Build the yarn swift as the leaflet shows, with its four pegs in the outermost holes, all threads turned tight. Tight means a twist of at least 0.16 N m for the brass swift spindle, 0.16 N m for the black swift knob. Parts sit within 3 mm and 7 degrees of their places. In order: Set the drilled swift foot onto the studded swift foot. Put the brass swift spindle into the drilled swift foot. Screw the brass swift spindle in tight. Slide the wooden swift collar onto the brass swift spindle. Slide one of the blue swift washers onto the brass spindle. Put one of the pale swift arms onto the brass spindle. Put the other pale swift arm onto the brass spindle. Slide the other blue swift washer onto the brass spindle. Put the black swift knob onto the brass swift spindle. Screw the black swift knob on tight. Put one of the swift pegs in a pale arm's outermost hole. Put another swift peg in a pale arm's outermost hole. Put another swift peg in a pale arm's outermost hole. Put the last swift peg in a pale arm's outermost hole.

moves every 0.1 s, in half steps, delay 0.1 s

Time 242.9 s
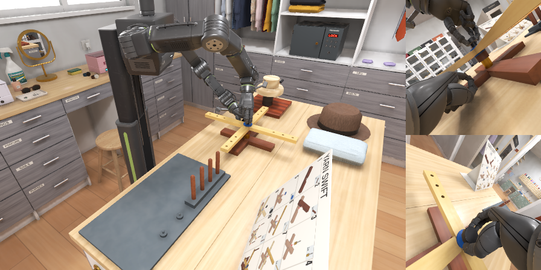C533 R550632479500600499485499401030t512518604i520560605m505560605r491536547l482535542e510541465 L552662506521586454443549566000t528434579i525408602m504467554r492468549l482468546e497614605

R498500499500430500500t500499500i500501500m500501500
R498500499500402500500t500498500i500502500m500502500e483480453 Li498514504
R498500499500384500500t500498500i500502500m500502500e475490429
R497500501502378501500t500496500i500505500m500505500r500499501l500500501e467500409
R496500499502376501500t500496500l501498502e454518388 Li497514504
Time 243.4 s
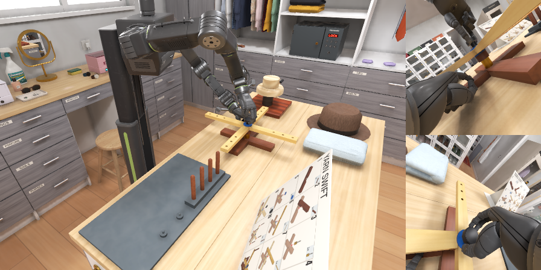C533 R550632479500600499545500411035t512515604i520563606m505563605r491536547l482535542e508537458 L552662506521586454443549566000t528434579i525407602m504467554r492468549l482468546e497614605

R496500499503376499500t500497500r500500504l500499503e439544371
R498500499501382498500t500499500r500499504l500498505e429560372
R499500497501396498500r500499506e428560391
R501498496499430497500e448542430
Rr500500504
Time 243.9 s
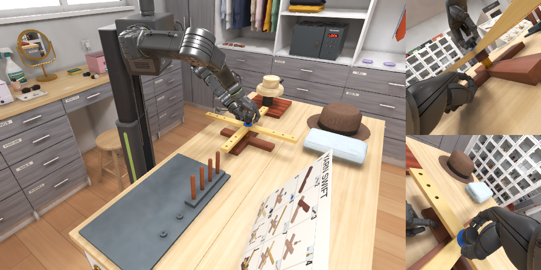C533 R550633479499600500595501470042t512512604i520567606m505566605r491534552l481533547e496545434 L552662506521587455443549566000t528434579i524408602m504467554r492468549l482468546e497613605

R500500500r500500502l501500501
Rl501500501
Rl501500501
R498500499l500500501
Rl500500501 Li498514504
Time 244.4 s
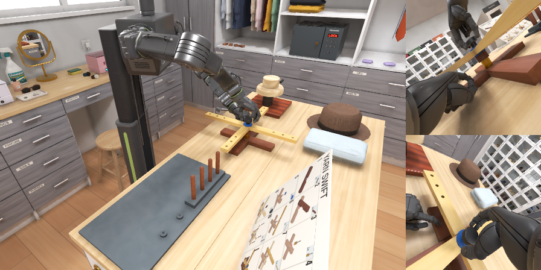C533 R550633479500600499599500485042t512512604i520567606m505566605r491534555l482533549e492547429 L552662506521586454443549566000t528434579i524408602m504467554r492468549l482468546e497613605

R498500499
R498500499
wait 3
Rt500505500i500495500m500495500
Li499514504
Rt500505500i500494500m500495500
Rt500504500i500494500m500495500
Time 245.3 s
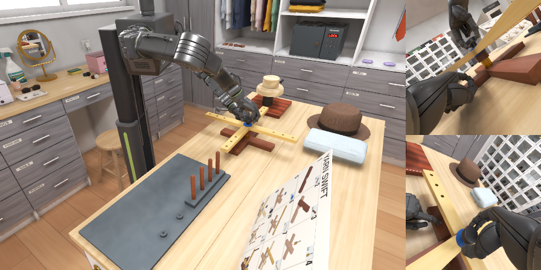C533 R549633478500600499599500485036t512515604i520563606m505563605r491534555l482533550e492547429 L552662506521586454443549566000t528434579i524408602m504467554r492468549l482468546e497614605

Rt500504500i500499500m500495500
Rt501500500i500498500m500499500
Rt501510498i499494498m500496498r500500499l500500499
Rt502519495i499488497m500491496r500500497l501500498 Li498514503
Ri499489497
Rt501518495i499489497m500491497l501501498
R497498501500506500500r500500498l501500498e498508496 Li497513504
R497498501500518500500i498489498r500500498e498526496 Li497514504
R499498502500538500500r500500498l500500498
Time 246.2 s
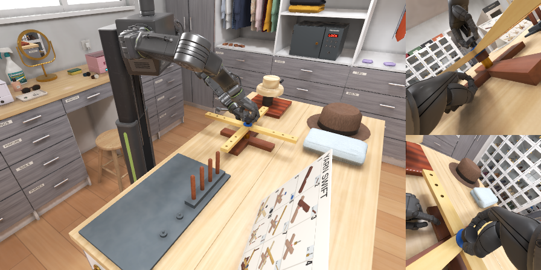C533 R550633478500600499599500484029t513519604i521560605m505560605r491534552l482533547e492548429 L552662506521586454443549566000t528434579i524408602m504467554r492468549l482468546e497613605

R499500502500560500500t502520494i498487497m500489496r500500498l500500498e526522529 Li498514504
R500498500500574500500t503517495i498489497m500491497r500500498
R498498499500578500500r500500498l500501498e543502552
R498498499498562499500t506521494i498488497m499489496r500501498e535488549
R498498499498538499500t508523493i498487497m499488496
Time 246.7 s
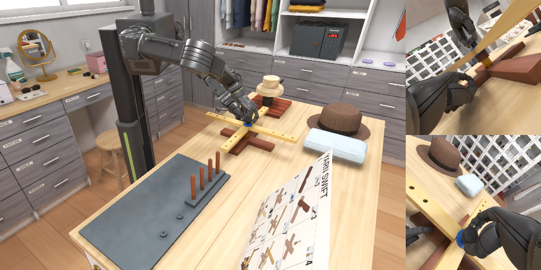C533 R550633479500600500584501445028t509519604i521559605m506560605r492534550l482533544e496552434 L552662506521586454443549566000t528434579i524408602m504467554r492468549l482468546e497613605

Rt509526492i498486497m499487496l500501499
Rt510526492r500501499
Rt511526492i497487496
hold
R498500499500496500500t506514497i498493498m500494498 Li497514503
